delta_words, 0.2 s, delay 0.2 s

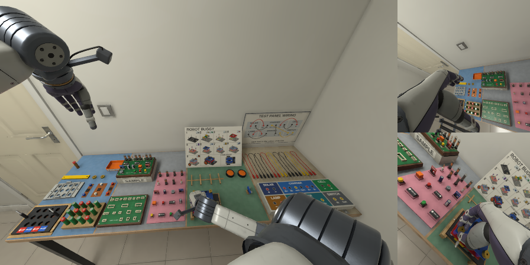R -20 696 330, 0 100 -1, -28 1 96, 7, tips 14 36 123, 24 58 125, 6 58 124, -10 40 61, -21 40 55. L -335 198 365, 0 100 0, 61 0 -80, 96, tips 15 12 123, 21 -106 124, 4 -106 125, -13 -107 122, -28 -104 102. Base. Camera 787, 0 57 82, 100 0 0

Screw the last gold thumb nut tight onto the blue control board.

R near 1 cw 33 close 7t506526489i496486494m500488494r500500497l500501497 L left 1 near 1 tipaway 0 B500500500
